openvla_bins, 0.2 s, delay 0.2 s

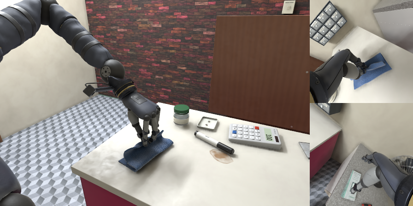R -75 105 102, 2 91 41, 86 19 -47, 96, tips 15 -12 123, 21 106 124, 4 106 125, -13 107 122, -28 104 102. L -24 106 598, 15 94 30, -76 -8 64, 0, tips 15 -37 125, 25 -49 125, 6 -49 125, -10 -43 56, -22 -42 51. Camera 376, -2 -91 -41

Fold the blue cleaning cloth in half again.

128 128 128 128 128 128 255 128 128 128 128 128 128 128 128 128 128 128 128 128 128 128 126 128 129 128 128 128 0 127 138 135 130 118 132 128 119 132 128 129 129 128 128 128
